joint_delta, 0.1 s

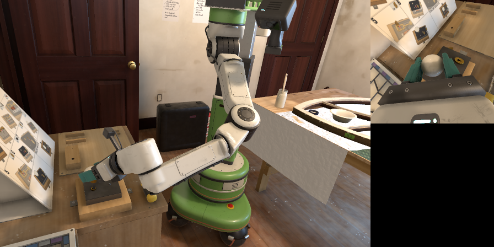R joints -34 63 91 68 -122 -57 -99, 874 -228 110, -7 -83 -56, -100 8 0, 50. Torso joints 457. Base. Camera 1368 221 592, -85 -29 -43, -36 93 8

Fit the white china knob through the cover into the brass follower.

R499498500499500499503490 B500500500
